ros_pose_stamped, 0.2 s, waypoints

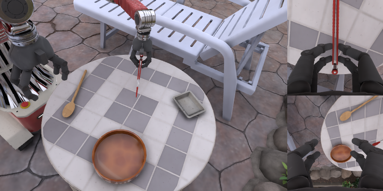R 569 -67 664, 0 0 -100, 0 100 0, 81, tips 18 -49 147, 18 49 146, -18 49 146, -18 -49 146. L 583 398 431, 4 -7 -100, -86 -51 0, 7, tips 18 12 144, 18 -12 144, -18 -12 144, -18 12 145. Camera 985 -224 1092, -31 55 -78, 81 58 8
right_pose: {position: {x: 0.5694, y: -0.0674, z: 0.6642}, orientation: {x: -0.001, y: -1.000, z: 0.000, w: 0.001}}
right_gripper: {position: 0.0815}
right_thumb: {thumb_x: 0.0184, thumb_y: -0.0488, thumb_z: 0.1466}
right_index: {index_x: 0.0184, index_y: 0.0487, index_z: 0.1462}
right_middle: {middle_x: -0.0184, middle_y: 0.0487, middle_z: 0.1462}
right_ring: {ring_x: -0.0184, ring_y: -0.0487, ring_z: 0.1462}
left_pose: {position: {x: 0.5830, y: 0.3980, z: 0.4307}, orientation: {x: 0.870, y: -0.492, z: 0.034, w: 0.021}}
left_gripper: {position: 0.0075}
left_thumb: {thumb_x: 0.0184, thumb_y: 0.0117, thumb_z: 0.1441}
left_index: {index_x: 0.0184, index_y: -0.0117, index_z: 0.1439}
left_middle: {middle_x: -0.0184, middle_y: -0.0119, middle_z: 0.1444}
left_ring: {ring_x: -0.0184, ring_y: 0.0123, ring_z: 0.1445}

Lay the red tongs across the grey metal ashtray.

right_pose: {position: {x: 0.5694, y: -0.0675, z: 0.6643}, orientation: {x: -0.001, y: -1.000, z: 0.000, w: 0.001}}
right_gripper: {position: 0.0729}
right_thumb: {thumb_x: 0.0184, thumb_y: -0.0428, thumb_z: 0.1445}
right_index: {index_x: 0.0184, index_y: 0.0427, index_z: 0.1442}
right_middle: {middle_x: -0.0184, middle_y: 0.0427, middle_z: 0.1442}
right_ring: {ring_x: -0.0184, ring_y: -0.0427, ring_z: 0.1442}
left_pose: {position: {x: 0.5935, y: 0.3976, z: 0.4316}, orientation: {x: 0.876, y: -0.481, z: 0.039, w: 0.021}}
left_gripper: {position: 0.0000}
left_thumb: {thumb_x: 0.0184, thumb_y: -0.0078, thumb_z: 0.1334}
left_index: {index_x: 0.0184, index_y: 0.0161, index_z: 0.1280}
left_middle: {middle_x: -0.0184, middle_y: 0.0230, middle_z: 0.1225}
left_ring: {ring_x: -0.0184, ring_y: -0.0233, ring_z: 0.1217}
